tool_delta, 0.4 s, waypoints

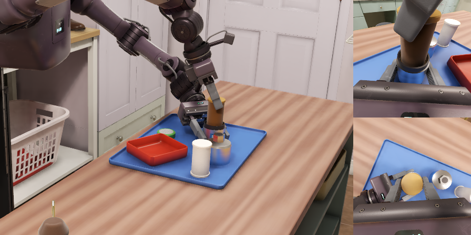R 125 460 1401, 41 91 3, 8 0 -100, 44. L 126 558 1397, 38 39 -84, -91 0 -42, 58. Base. Camera 591, 2 34 94, 100 -5 0

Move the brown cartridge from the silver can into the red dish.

R484513449499500501494 L500500500500500500490 B500500500
